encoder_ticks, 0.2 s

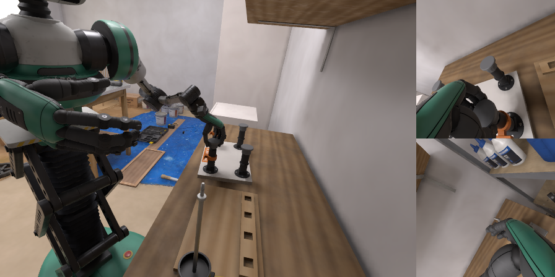R joints 17 16 -4 134 51 -71 94, 459 -52 410, 17 99 -3, 91 -17 -39, 96, tips 15 -12 123, 21 106 124, 4 106 125, -13 107 122, -28 104 102. L joints -17 42 13 133 11 -97 66, 359 404 147, 0 1 -100, -60 -80 -1, 32, tips 16 -23 124, 21 -70 125, 4 -69 125, -12 -65 121, -27 -67 109. Torso joints 317. Base. Camera 748 -215 503, -51 75 -42, 80 59 9
2242,2228,2004,3570,2624,1242,3119,96,15,-12,123,21,106,124,4,106,125,-13,107,122,-28,104,102,1858,2528,2191,3563,2170,950,2799,32,16,-23,124,21,-70,125,4,-69,125,-12,-65,121,-27,-67,109,317,0,0,2048

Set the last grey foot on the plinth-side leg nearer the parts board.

2242,2228,2003,3570,2623,1242,3119,96,15,-12,123,21,106,124,4,106,125,-13,107,122,-28,104,102,1793,2538,2253,3570,2240,1050,2702,17,16,-37,121,21,-60,122,4,-64,123,-12,-66,121,-27,-68,109,317,0,0,2048
